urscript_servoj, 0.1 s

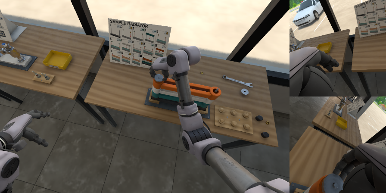R joints 31 2 94 26 -96 -35, 591 -209 257, 0 -1 -100, 72 70 -1, 39, tips 15 16 124, 23 70 125, 5 69 125, -12 43 55, -28 40 51. L joints 6 36 136 38 -93 33, 450 311 336, 0 -20 -98, -100 0 0, 96, tips 15 12 123, 26 -105 124, 5 -106 125, -16 -106 122, -40 -102 103. Torso joints 602. Base. Head -17 64. Camera 219 -18 874, 42 -13 -90, -30 -96 0
servoj([0.5354, 0.0286, 1.6393, 0.4550, -1.6741, -0.6191]) # right
rq_move(151) # right
set_thumb([0.015, 0.016, 0.124]) # right
set_index([0.023, 0.070, 0.125]) # right
set_middle([0.005, 0.069, 0.125]) # right
set_ring([-0.012, 0.043, 0.055]) # right
set_little([-0.028, 0.040, 0.051]) # right
servoj([0.0991, 0.6282, 2.3673, 0.6687, -1.6243, 0.5709]) # left
rq_move(0) # left
set_thumb([0.015, 0.012, 0.123]) # left
set_index([0.026, -0.105, 0.124]) # left
set_middle([0.005, -0.106, 0.125]) # left
set_ring([-0.016, -0.106, 0.122]) # left
set_little([-0.040, -0.102, 0.103]) # left
set_torso([0.602])
set_base([0.000, 0.000, 0.0000])
set_head([-0.3000, 1.1197])

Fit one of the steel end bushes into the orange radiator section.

servoj([0.5246, 0.0306, 1.6293, 0.4557, -1.6544, -0.6285]) # right
rq_move(190) # right
set_thumb([0.016, 0.030, 0.122]) # right
set_index([0.022, 0.062, 0.123]) # right
set_middle([0.005, 0.062, 0.123]) # right
set_little([-0.027, 0.040, 0.051]) # right
set_base([0.000, 0.000, -0.0002])
set_head([-0.2984, 1.1198])
